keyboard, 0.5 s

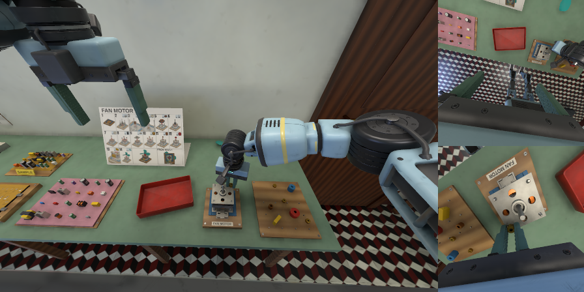R 48 498 328, 0 100 0, -96 0 27, 15. L -201 145 239, 0 100 0, 100 0 -3, 110. Base. Head 2 42. Camera 608, 0 67 74, 100 0 0

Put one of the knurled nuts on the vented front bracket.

R> i1 e62 x5
